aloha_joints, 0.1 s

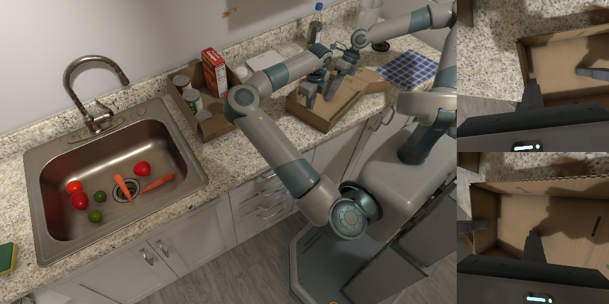R joints -36 122 29 119 140 -51 23, 477 -258 165, -4 53 -85, 7 -84 -53, 0. L joints 110 4 -90 101 -70 87 -78, 462 -104 211, 0 -1 -100, 10 -100 1, 0. Torso joints 566. Base. Camera -27 635 1113, 49 -33 -81, -64 -77 -8
[1.928, 0.068, -1.564, 1.765, -1.216, 1.522, -1.354, 0.00, -0.635, 2.135, 0.514, 2.085, 2.438, -0.888, 0.394, 0.00, 0.566, 0.000, 0.000, 0.000]

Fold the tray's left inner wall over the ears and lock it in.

[1.902, 0.066, -1.596, 1.780, -1.244, 1.500, -1.348, 0.00, -0.651, 2.152, 0.492, 2.088, 2.401, -0.871, 0.403, 0.00, 0.565, 0.000, 0.000, 0.000]
